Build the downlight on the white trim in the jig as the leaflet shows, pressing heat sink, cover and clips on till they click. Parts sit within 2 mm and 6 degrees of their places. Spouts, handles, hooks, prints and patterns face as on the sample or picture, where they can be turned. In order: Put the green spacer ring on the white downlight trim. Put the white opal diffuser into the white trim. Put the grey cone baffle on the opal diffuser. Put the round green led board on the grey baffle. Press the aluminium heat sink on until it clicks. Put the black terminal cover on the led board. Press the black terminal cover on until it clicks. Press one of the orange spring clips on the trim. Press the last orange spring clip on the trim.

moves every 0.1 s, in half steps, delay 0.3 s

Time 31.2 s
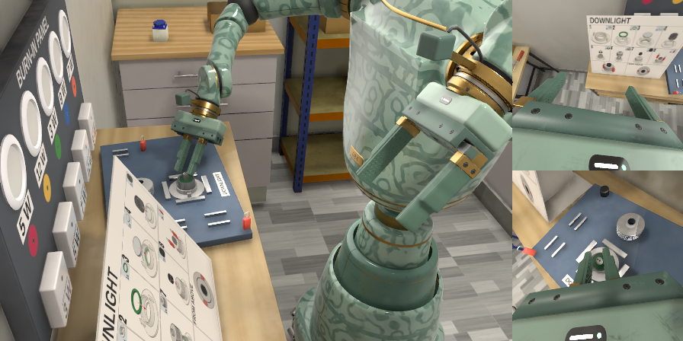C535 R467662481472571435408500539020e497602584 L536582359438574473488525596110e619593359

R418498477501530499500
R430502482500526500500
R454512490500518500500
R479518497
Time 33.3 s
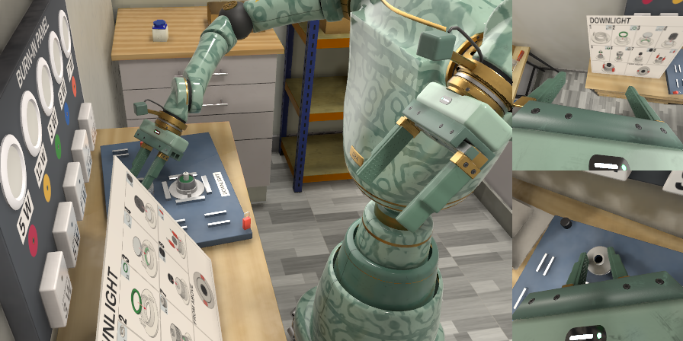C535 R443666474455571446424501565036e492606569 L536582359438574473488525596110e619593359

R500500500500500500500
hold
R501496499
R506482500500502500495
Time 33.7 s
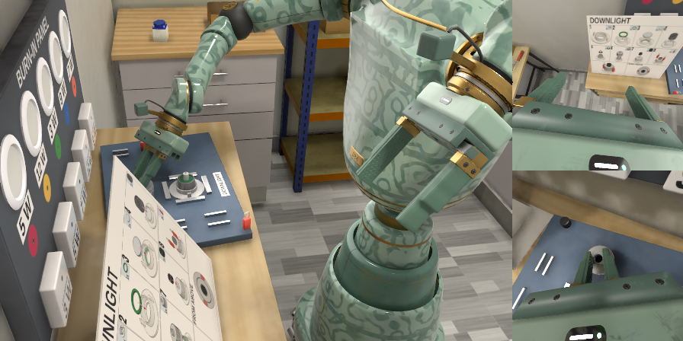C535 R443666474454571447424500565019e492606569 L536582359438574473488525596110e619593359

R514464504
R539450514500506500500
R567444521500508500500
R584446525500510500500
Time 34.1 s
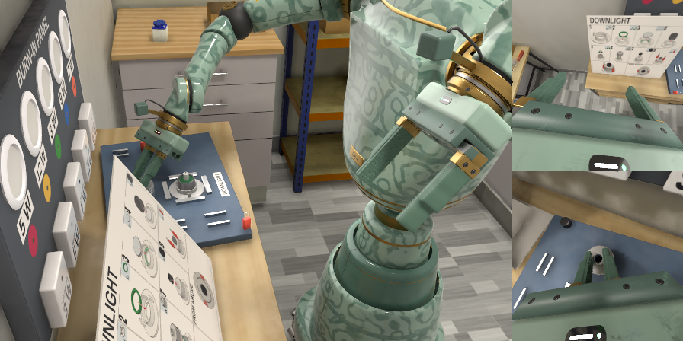C535 R443665474454571447424500565019e492606569 L536582359438574473488525596110e619593359

R586454525500512500500
R572486521500510497500
R554516516500508497500
R532532509
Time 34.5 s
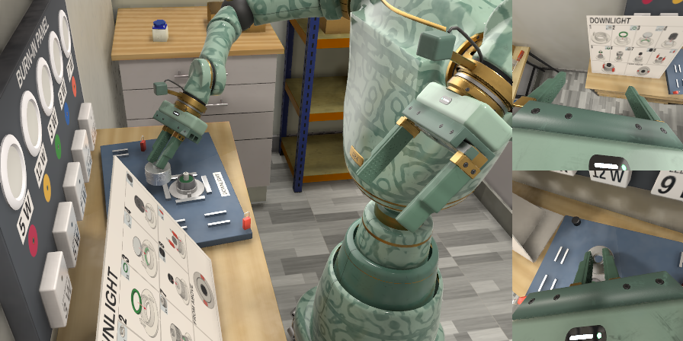C535 R455654478451571449428500569019e494602576 L536582359438574473488525596110e619593359

R512532505
R504520502
hold
hold
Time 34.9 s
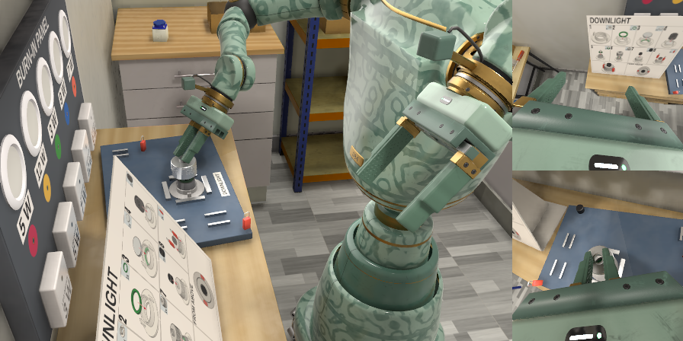C535 R466655481449571452432501573019e496605580 L536582359438574473488525596110e619593359

hold
R500502500
R499506501
R500514503
R501518501
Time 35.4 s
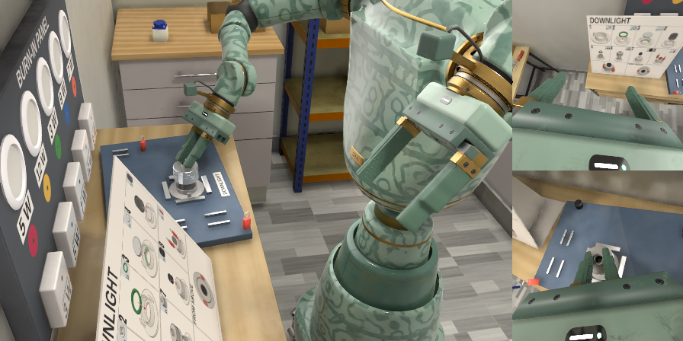C535 R467657482449571452432501573019e496606580 L536582359438574473488525596110e619593359

R501522501
R500522500
R500518500
R500514500
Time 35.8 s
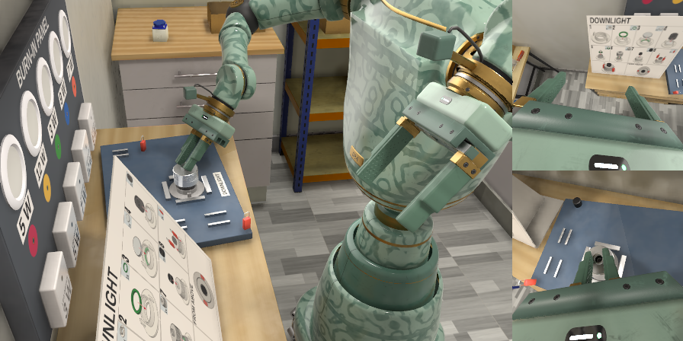C535 R467660482449572452432501573019e497608580 L536582359438574473488525596110e619593359

R503510500
R503506500
R500506500
R500512500
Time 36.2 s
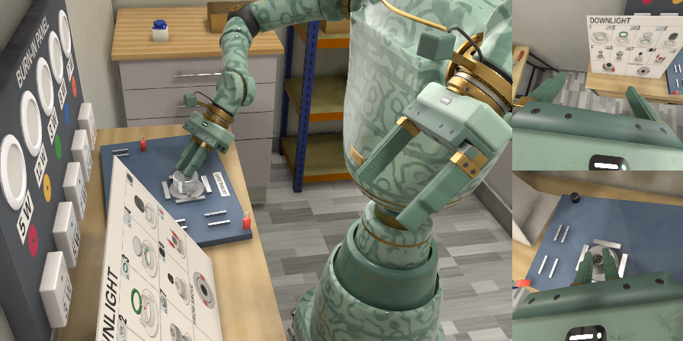C535 R467664482449571452432501573019e498610579 L536582359438574473488525596110e619593359

R501520501
R501530504
R501540504
R501548504
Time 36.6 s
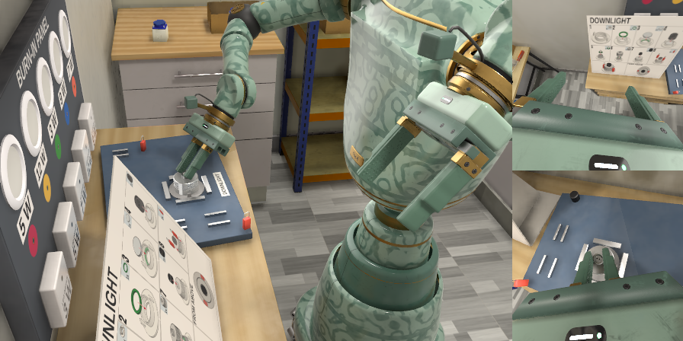C535 R467665482449571452432500573019e498611579 L536582359438573473488525596110e619593359

R501550504506502495500
hold
R500538503
R500528503
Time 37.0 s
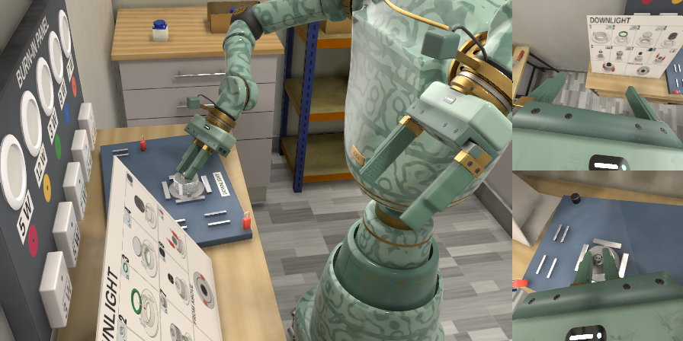C535 R467665482447568450432500573019e499612580 L537582359438573473488525596110e619593359

R500516503
R501508501505500493500
R500504500
R500502500502500496510
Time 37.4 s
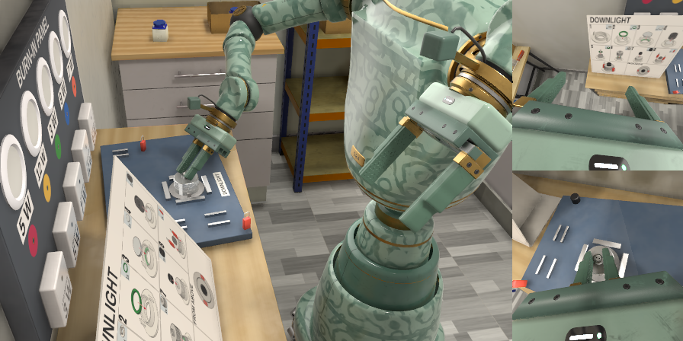C535 R467665482447569451432500573019e499612580 L537582359438573473488525596110e619593359

R500502500501500499509
hold
hold
hold
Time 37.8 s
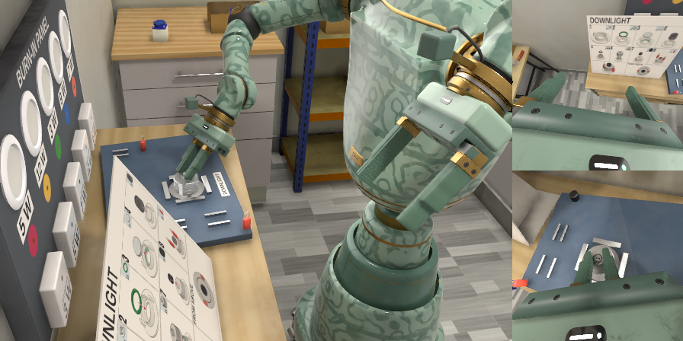C535 R467665482448571452432500573027e498611579 L536582359438574473488525596110e619593359

hold
R495488494
R487474482499502501500
R464478454494504505500
R446496427494504508514
R436508413492504509500
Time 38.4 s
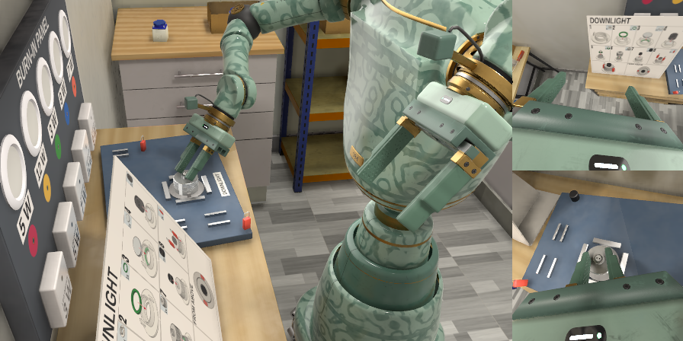C535 R467664481449571452432500573028e498610579 L536582359438574473488525596110e619593359

R435510408491504511500
R435512408491504511500
R435512408491504511500
R437512414491504511500
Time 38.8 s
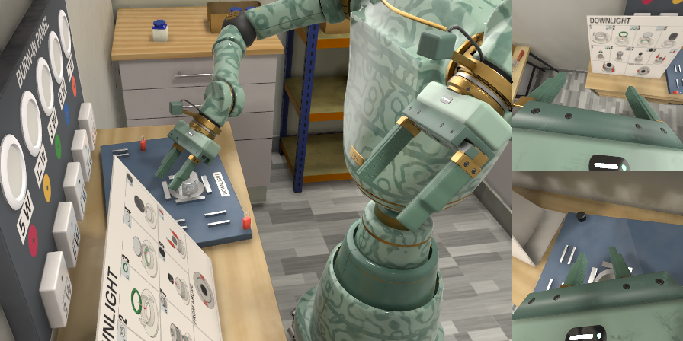C535 R457663468444567451434500575042e494612566 L536582359438574473488525596110e619593359

R446510425492504509500
R459508442494504508500
R474504464
R488502484497502503500
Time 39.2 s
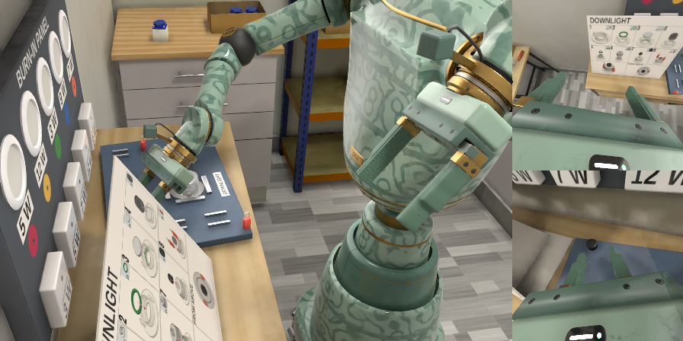C535 R443665449438559448436500577042e494615546 L536582359438574473488525596110e619593359

hold
hold
hold
R500504500
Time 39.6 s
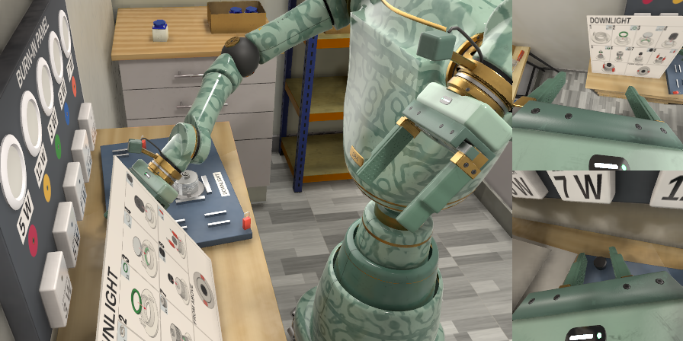C535 R437666440435556448438500578042e496616535 L536582359438574473488525596110e619593359

R499508501501498501500
R500516500
R500520500
R501522501
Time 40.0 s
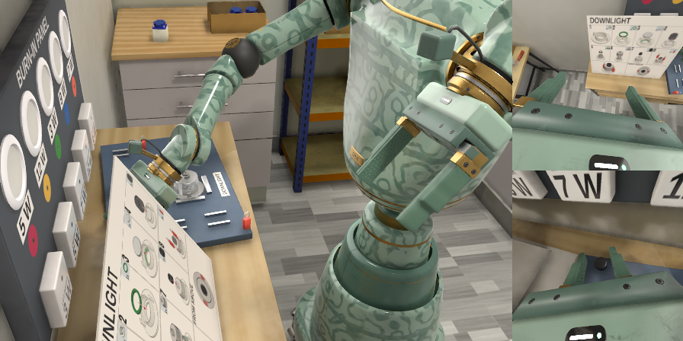C535 R437667440435555448438500578042e496617534 L536582359438574473488525596110e619593359

R501518501
R501514501
R500508500
hold
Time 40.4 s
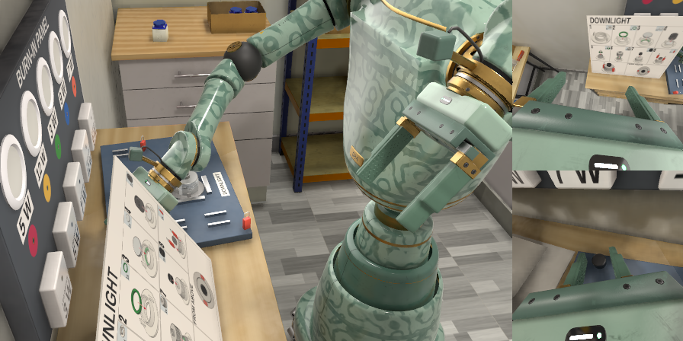C535 R437671440435555448437500578042e497618533 L536582359438574473488525596110e619593359

hold
hold
R501498501500500500480
hold
hold
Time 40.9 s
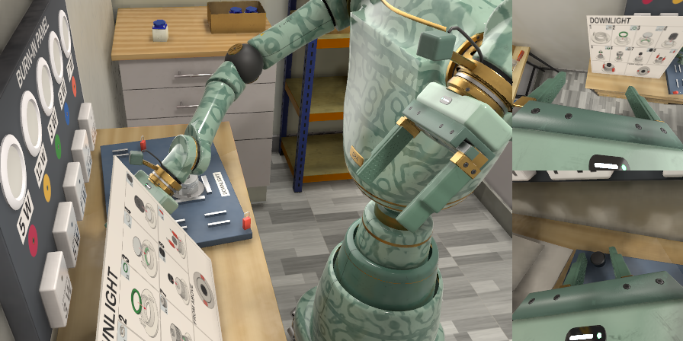C535 R437673440435555448437500578042e498619533 L536582359438574473488525596110e619593359

R500500500
R501492501
R505476506
R516466524
R535466549500498500500
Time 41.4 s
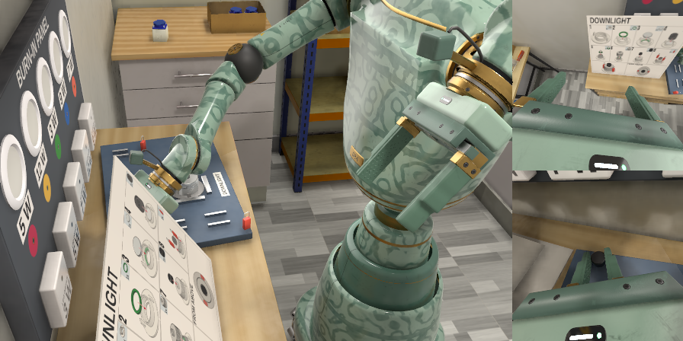C535 R437673440435555448437500578025e498619533 L536582359438574473488525596110e619593359

R550472568500496500500
R558476580500496500500
R559478581500496500500
R560476580500496500500
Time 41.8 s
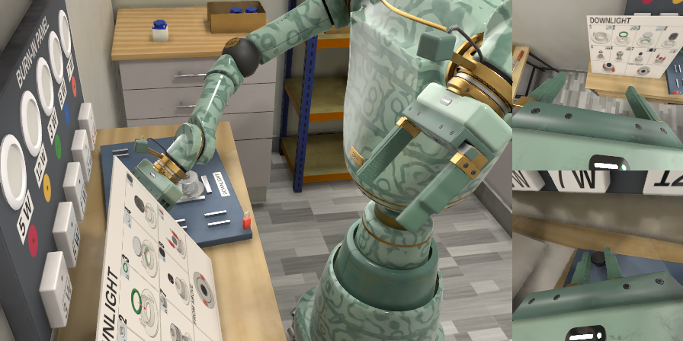C535 R440667445435555447437500577025e496618541 L536582358438574473488525596110e619593359

R559478579500496500500
R559478581499496499500
R558480577500496500500
R553484568500496500500
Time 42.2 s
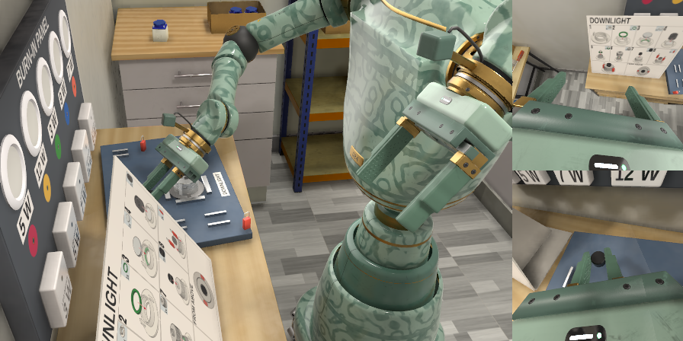C535 R452662461437555446435500576025e496618562 L536582359438574473488525596110e619593359

R539494553
R522510531
R510516515
R504510504
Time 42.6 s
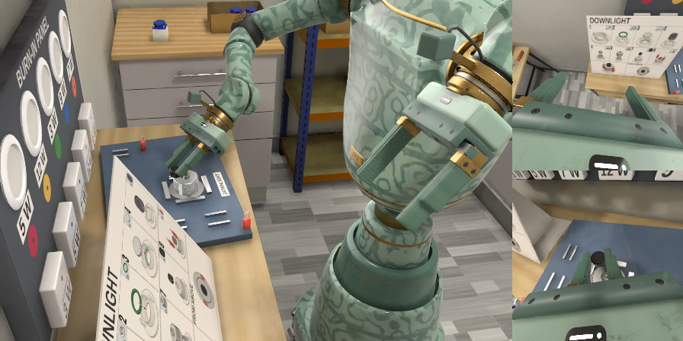C535 R464658477438555444433500574025e501616580 L536582359438574473488525596110e619593359

hold
hold
hold
R500502500
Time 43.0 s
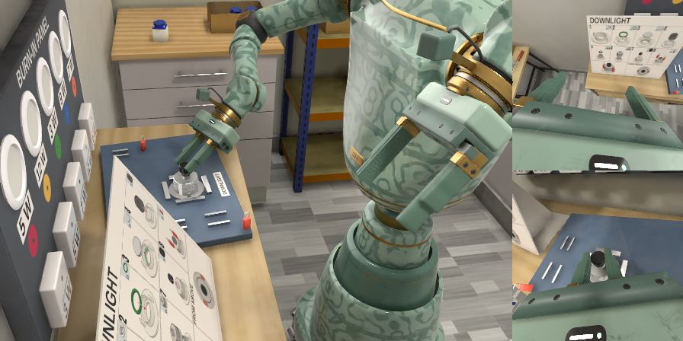C535 R467660482439555443432500574025e503616584 L536582359438574473488525596110e619593359

R500506500
R500510500
R501512499
R500512500
R501512501
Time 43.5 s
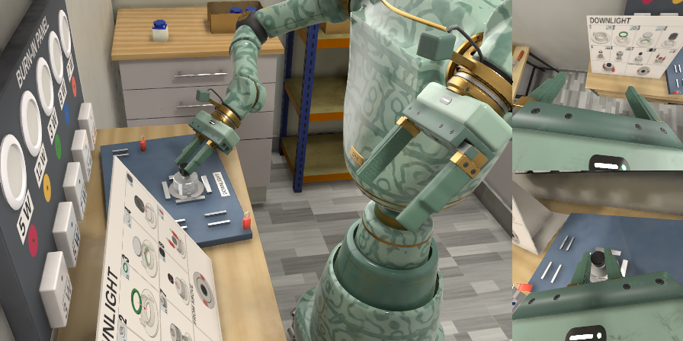C535 R467660482439555443432500574025e503616584 L536582359438574473488525596110e619593359

R501510501
R500504500500500500510
R500500500500500500508
hold
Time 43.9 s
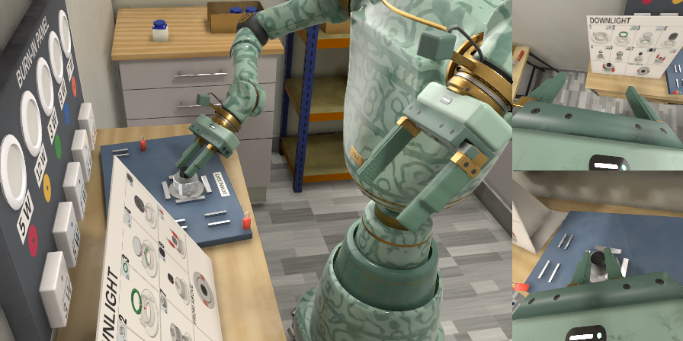C535 R467663482439555443432500574025e504617584 L536582359438574473488525596110e619593359

R501490501
R503480500
R501476501
R501480501
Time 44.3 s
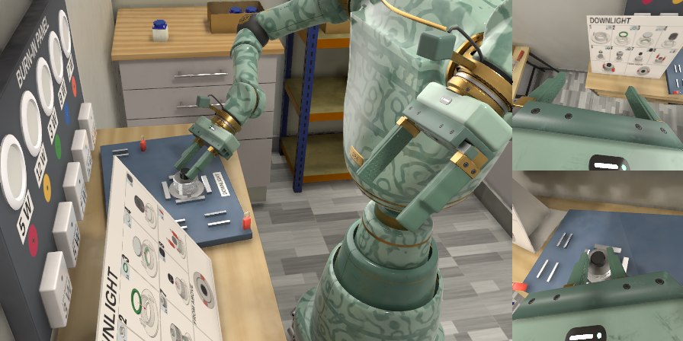C535 R467664482439555443432500574033e504618584 L536582359438574473488525596110e619593359

R501488501
R501494501
hold
R500500500500500500475
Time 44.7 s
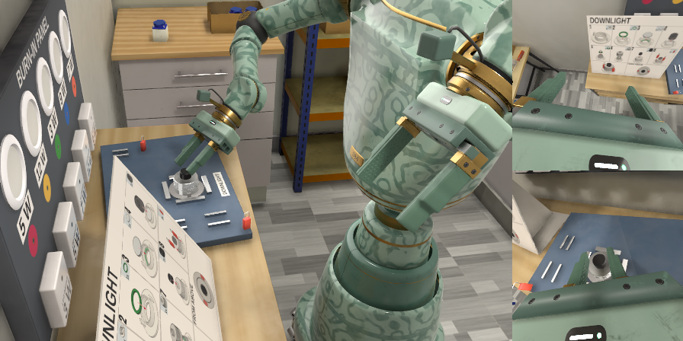C535 R467660482439555443432500574033e503616584 L536582359438574473488525596110e619593359

R500500500
hold
hold
R501504501
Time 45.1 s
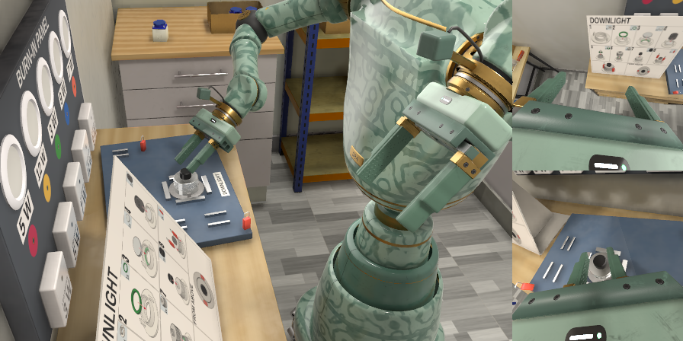C535 R467659482439555443432500574021e503616584 L536582359438574473488525596110e619593359

R501514501
R501522501
R501524501
R501532504
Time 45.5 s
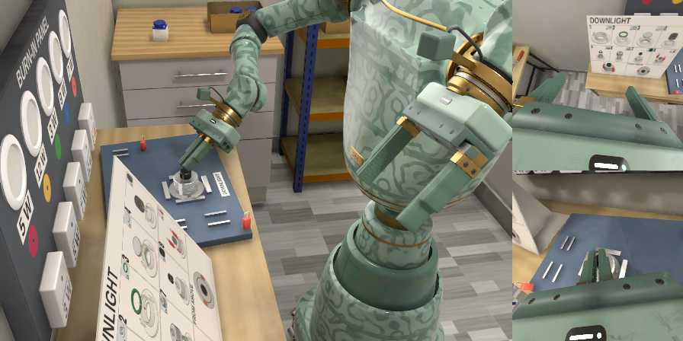C535 R467660482439555443432500574006e503616584 L536582359438574473488525596110e619593359

R502542506
R501546507
R501548507
R500544506
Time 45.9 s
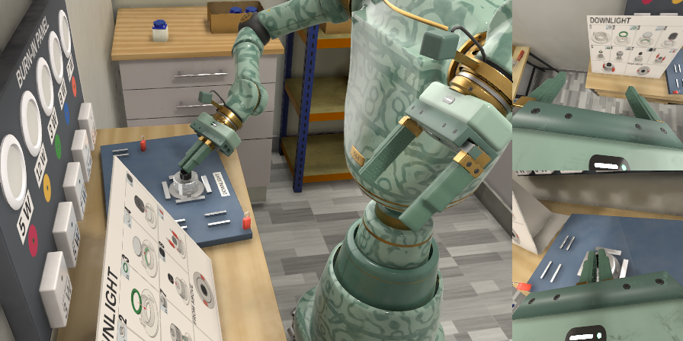C535 R467661482437552442432500573006e504617584 L537582359438573473488525596110e619593359

R501534504
R501522501
R500510500
R500498500
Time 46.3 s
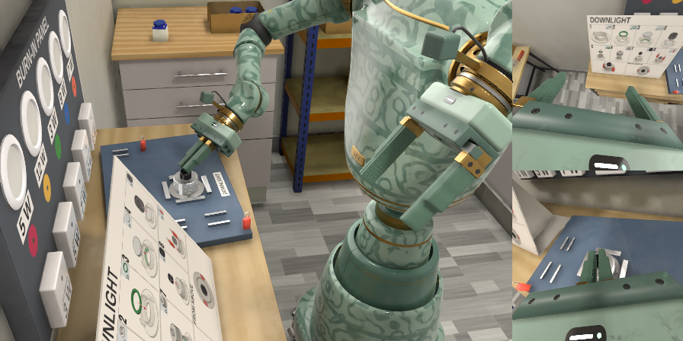C535 R467661482436550441432500573006e505618585 L537582359438573473488525596110e619593359

R500490500
R500486497
hold
R501496499
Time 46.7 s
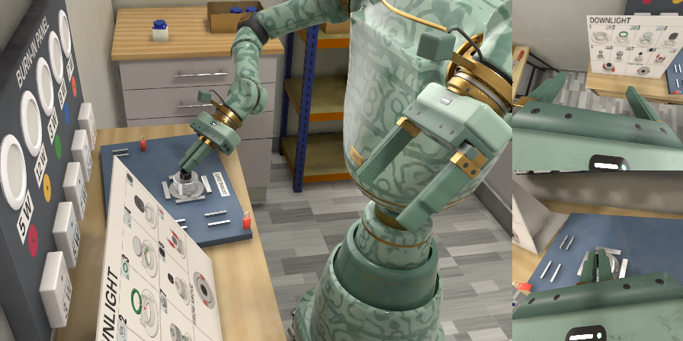C535 R467661482438554443432500574006e504617585 L536582359438574473488525596110e619593359

hold
hold
R494494508501504499500
R486490518502510496500
R475494533500520492500
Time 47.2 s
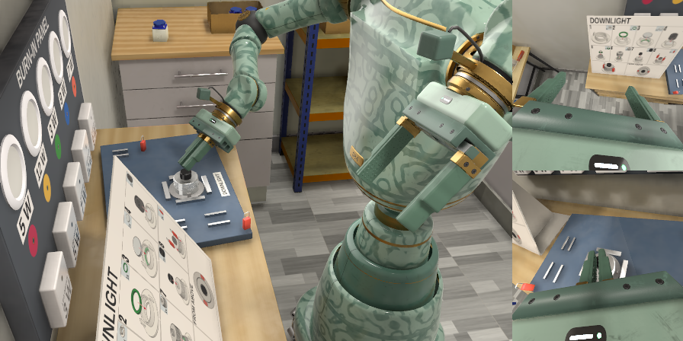C535 R467659481439555443432500574006e503616584 L536582359438574473488525596110e619593359

R465500545502530490522
R459504553503534489500e497490503
R458506556504536486500
R460504554504536486500
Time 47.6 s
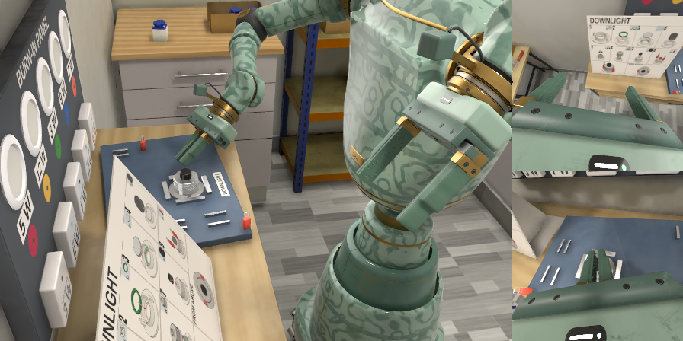C535 R464658485436557448438502578006e503615585 L536582359438574473488525596110e619593359

R460504554503536489500
R460506554503536489500
R460506554504536486500
R461504553504536486500
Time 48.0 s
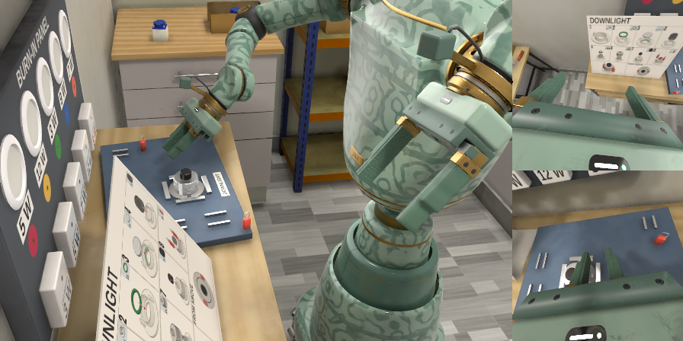C535 R455659496431565467460504591028e502613586 L536582359438574473488525596110e619593359

R460502554505536488500
R463504554503536489500
R463504554502534487500
R467504550502532487500
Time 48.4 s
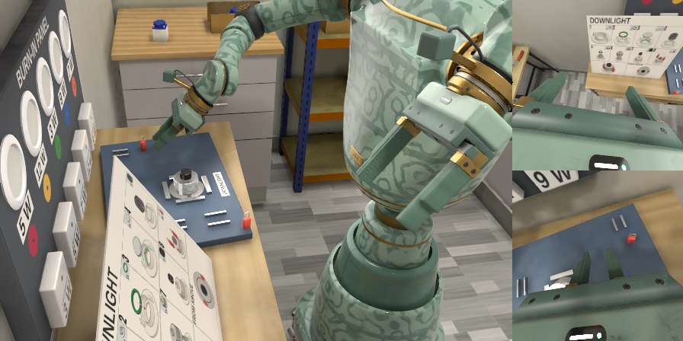C535 R447660507432572486485504599028e501612585 L536582359438574473488525596110e619593359

R470502545503528489500
R478502533503522492500
R486500520502514496500
hold
